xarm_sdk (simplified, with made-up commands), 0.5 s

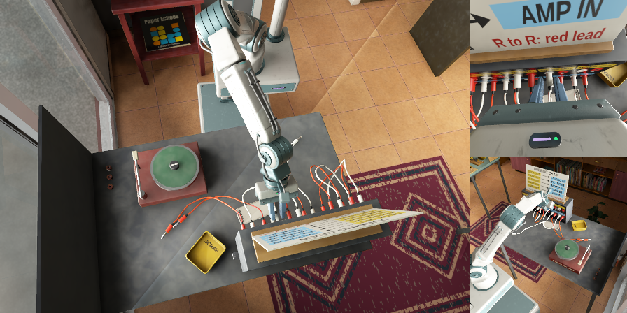R 730 -5 144, 56 8 -82, 12 -99 -1, 20. Camera 881 -194 1020, -37 9 -93, 12 99 5
arm.set_servo_cartesian([730.0, -4.7, 144.3, -179.3, -34.6, 6.4])
arm.set_gripper_position(154)

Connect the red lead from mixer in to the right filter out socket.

arm.set_servo_cartesian([720.2, -9.3, 157.6, -179.5, -35.1, 4.7])
arm.set_gripper_position(147)
